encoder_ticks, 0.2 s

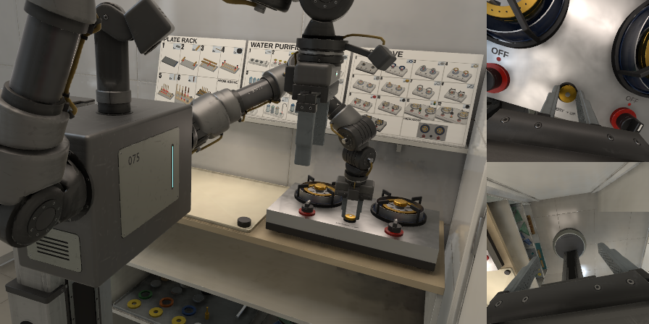R joints 164 -1 -141 92 -32 72 -172, 450 -76 479, 0 0 -100, 0 -100 0, 110. L joints -52 134 13 92 -48 16 39, 495 570 107, 0 17 -98, 100 3 0, 32. Torso joints 722. Base. Camera 542 -656 631, -31 90 -30, 94 33 5
3912,2038,447,3100,1686,2865,89,110,1456,3575,2199,3099,1497,2229,2488,32,722,0,0,2048

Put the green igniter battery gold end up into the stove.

3912,2037,447,3099,1686,2865,89,110,1457,3576,2199,3098,1497,2230,2487,45,722,0,0,2048
